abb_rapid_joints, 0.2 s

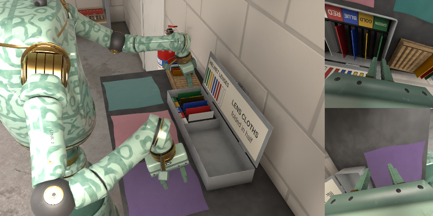R joints -8 63 0 129 85 -103 -23, 351 -381 123, 26 -1 -97, -96 1 -26, 50. L joints 51 19 -44 78 71 -110 70, 573 165 98, 26 -2 -97, 2 100 -1, 12. Torso joints 415. Base. Camera 160 -998 861, 19 78 -59, 97 -24 0
T_ROB_R: MoveAbsJ [-7.7,62.7,0.4,128.9,84.7,-102.8,-23.1], vmax, fine, tool0;
T_ROB_R: g_MoveTo 49.8;
T_ROB_L: MoveAbsJ [50.8,18.8,-44.5,78.2,71.0,-110.3,70.3], vmax, fine, tool0;
T_ROB_L: g_MoveTo 12.1;
Set_torso [415.4];
Set_base [0.0,0.0,0.0];

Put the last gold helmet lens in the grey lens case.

T_ROB_R: MoveAbsJ [-7.6,62.8,0.3,128.9,84.7,-102.9,-23.1], vmax, fine, tool0;
T_ROB_L: MoveAbsJ [49.8,23.9,-42.0,78.5,72.7,-108.3,64.5], vmax, fine, tool0;
